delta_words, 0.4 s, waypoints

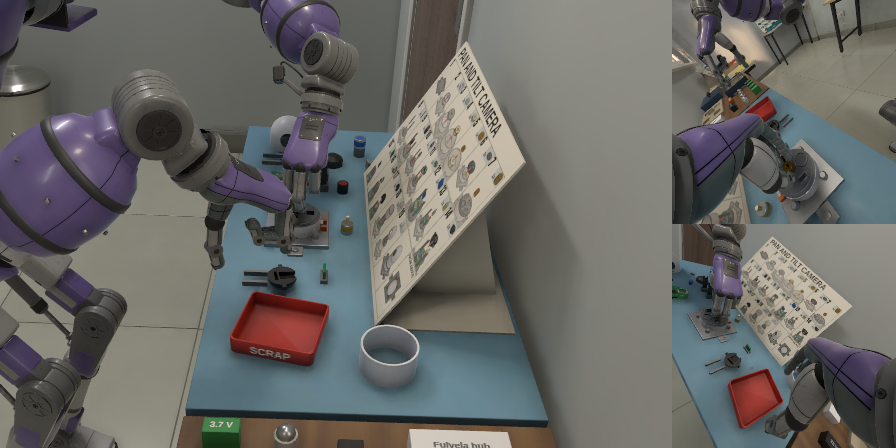R -71 481 663, 0 100 0, 91 1 42, 46, tips 15 5 124, 15 88 125, 7 44 74, -10 40 66. L -27 574 939, 0 100 3, 22 -3 97, 14, tips 15 -32 125, 24 -62 125, 6 -61 125, -10 -43 56. Base. Camera 633, 3 55 83, 100 -6 0

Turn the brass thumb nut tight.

R right 0 tipaway 0t500500500i500500500m500500499r500500500 L left 2 up 1 near 1 tipnear 1 ccw 34 open 1t500500500i500500500m501500500r500502505
